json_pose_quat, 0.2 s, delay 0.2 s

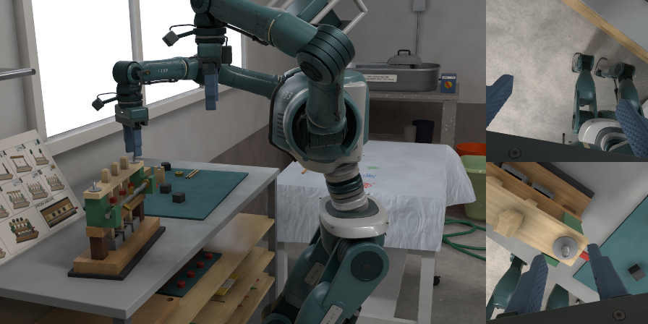R 535 13 243, 0 -1 -100, 56 -83 1, 44. L 300 297 419, 0 0 -100, 0 -100 0, 110. Base. Camera 229 1532 613, 1 -97 -26, -100 0 -2
{"right": {"position": [0.535, 0.013, 0.243], "rotation": [0.003, 0.956, 0.292, -0.002], "gripper": 0.044}, "left": {"position": [0.300, 0.297, 0.419], "rotation": [0.000, -1.000, 0.000, 0.000], "gripper": 0.110}, "base": [0.000, 0.000, 0.000]}

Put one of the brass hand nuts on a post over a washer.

{"right": {"position": [0.528, -0.053, 0.264], "rotation": [0.000, 0.972, 0.236, -0.002], "gripper": 0.048}, "left": {"position": [0.299, 0.297, 0.419]}}
